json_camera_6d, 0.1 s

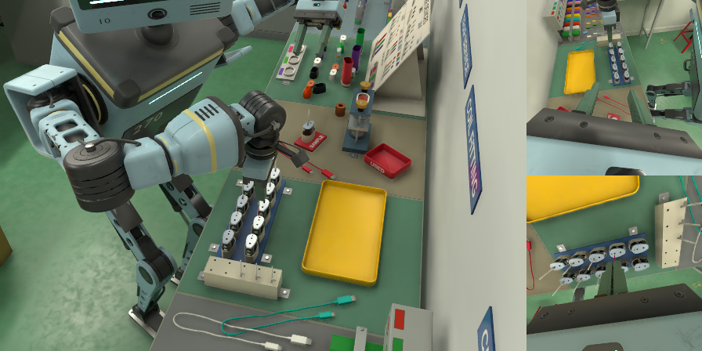R -5 38 1115, -1 73 68, -24 66 -71, 1. L 108 -300 1258, -29 95 -13, -84 -19 51, 50. Base. Camera 1720, 0 -74 -67
{"right": {"position": [-0.005, 0.038, 1.115], "rotation": [0.970, 0.173, -0.172, -0.243, 0.662, -0.709], "gripper": 0.001}, "left": {"position": [0.108, -0.300, 1.258], "rotation": [-0.454, -0.260, -0.852, -0.842, -0.187, 0.506], "gripper": 0.050}, "base": [0.000, 0.000, 0.000]}

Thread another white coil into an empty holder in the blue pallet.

{"right": {"position": [-0.004, 0.043, 1.119], "rotation": [0.970, 0.173, -0.172, -0.243, 0.662, -0.709], "gripper": 0.000}, "left": {"position": [0.108, -0.300, 1.258], "rotation": [-0.454, -0.260, -0.852, -0.842, -0.187, 0.506], "gripper": 0.050}, "base": [0.000, 0.000, 0.000]}
